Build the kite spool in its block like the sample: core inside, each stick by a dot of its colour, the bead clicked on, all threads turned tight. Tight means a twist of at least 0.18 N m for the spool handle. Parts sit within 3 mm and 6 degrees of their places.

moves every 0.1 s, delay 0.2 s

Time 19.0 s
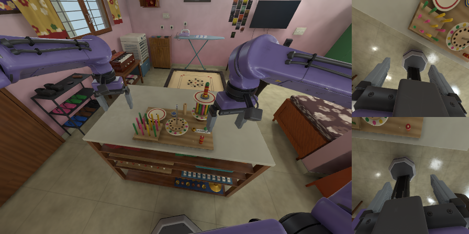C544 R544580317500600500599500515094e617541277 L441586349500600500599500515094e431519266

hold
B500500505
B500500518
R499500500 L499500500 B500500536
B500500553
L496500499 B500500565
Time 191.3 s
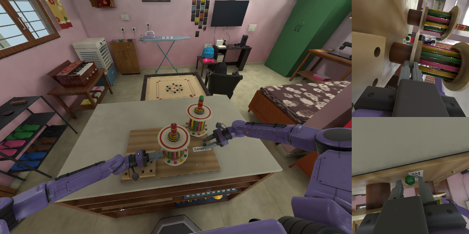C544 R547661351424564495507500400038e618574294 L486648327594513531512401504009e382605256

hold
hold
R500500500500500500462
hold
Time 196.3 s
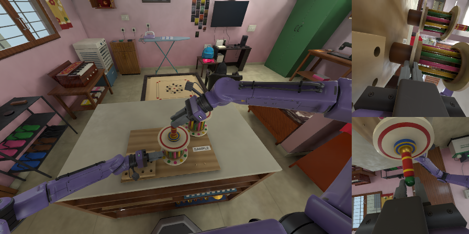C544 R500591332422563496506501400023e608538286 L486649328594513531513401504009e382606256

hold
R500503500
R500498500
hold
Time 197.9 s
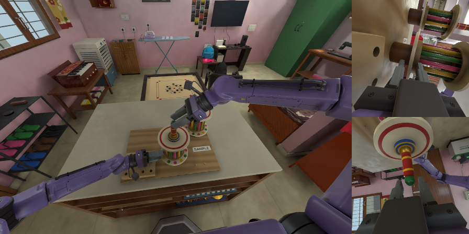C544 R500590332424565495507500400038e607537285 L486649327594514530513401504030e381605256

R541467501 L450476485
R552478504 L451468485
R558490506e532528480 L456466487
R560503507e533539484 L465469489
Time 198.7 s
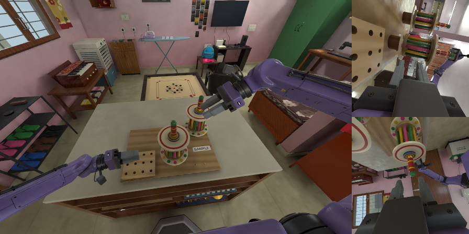C544 R531579335423564495507501400038e624550273 L458633319594514530514401504030e371589236

R508503502 L499500500
hold
hold
hold
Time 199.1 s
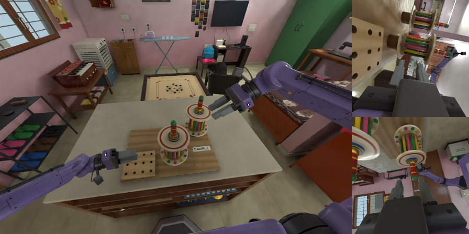C544 R538581336424565495507500400038e628556271 L457632318594514530514401504030e371588234

hold
hold
hold
R500500500
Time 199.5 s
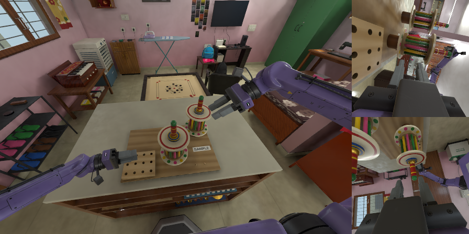C544 R538581336424565495507500400038e628556271 L457632318594514530514401504030e371589234

hold
hold
hold
hold
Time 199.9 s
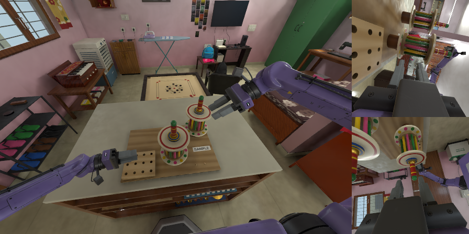C544 R538581336424565495507500400038e628556271 L457632318594514530513401504030e371589234

done
